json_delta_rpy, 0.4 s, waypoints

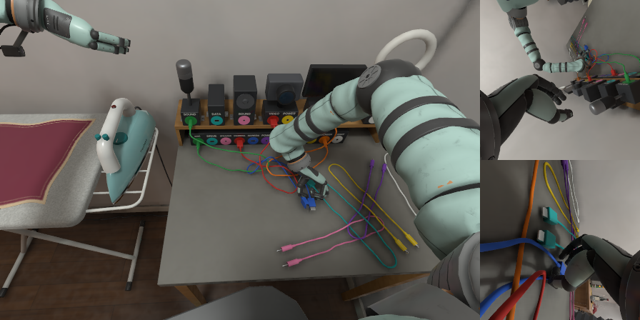R 356 -351 2, -47 21 -86, -52 -85 9, 10, tips 14 24 91, 15 56 92, 6 37 62. L 637 47 380, 53 -66 -53, 78 63 0, 20, tips 13 -23 105, 18 -55 105, 4 -56 105. Base. Head -19 46. Camera 122 -27 607, 57 -22 -79, -32 -95 3

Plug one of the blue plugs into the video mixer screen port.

{"right": {"position": {"x": 0.1, "y": 0.2, "z": -4.5}, "rotation": {"roll": 0.0, "pitch": -0.1, "yaw": 0.0}, "grip": 0.13, "thumb": {"thumb_x": 0.8, "thumb_y": 0.2, "thumb_z": -0.1}, "index": {"index_x": 0.0, "index_y": -1.5, "index_z": -0.1}, "middle": {"middle_x": 0.0, "middle_y": -0.2, "middle_z": -0.5}}, "left": {"position": {"x": -0.2, "y": 0.3, "z": 0.2}, "thumb": {"thumb_x": -0.1, "thumb_y": 0.3, "thumb_z": 0.1}, "index": {"index_x": 0.0, "index_y": 0.0, "index_z": 0.2}}, "base": {"forward": -0.1, "left": 0.0, "turn_left": 0.0}}
